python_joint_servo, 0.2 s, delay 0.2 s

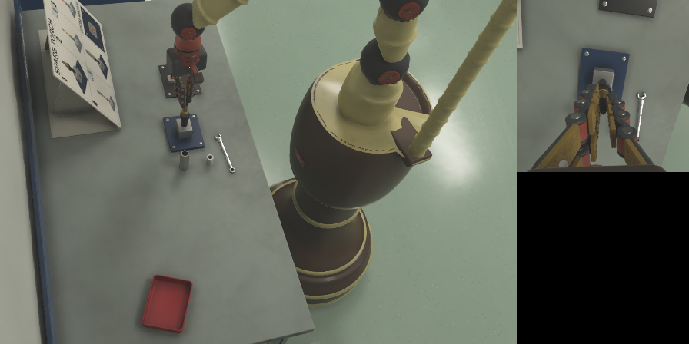R joints 20 7 30 99 0 45 69, 513 -177 162, -1 1 -100, -100 -1 1, 8. Torso joints 251. Base. Camera 932 759 1432, -33 -43 -84, -90 42 14
arm.servo_j([0.354, 0.122, 0.523, 1.723, 0.006, 0.781, 1.207])
arm.gripper.move(0.008)
torso.move(0.251)
base.move(0.000, 0.000, 0.000)

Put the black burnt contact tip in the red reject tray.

arm.servo_j([0.345, 0.127, 0.524, 1.712, 0.008, 0.784, 0.241])
arm.gripper.move(0.000)
